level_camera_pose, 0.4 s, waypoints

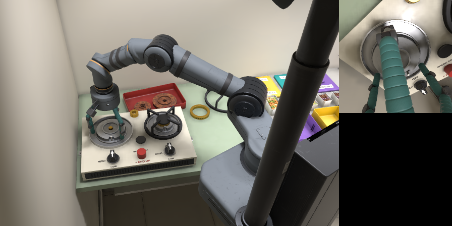R -223 908 908, 0 100 0, 96 0 28, 122. Base. Camera 987, 1 67 74, 100 -1 0
R444727477500600500596500528122 B500500500

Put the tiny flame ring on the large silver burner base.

R445717478500600500595500531082
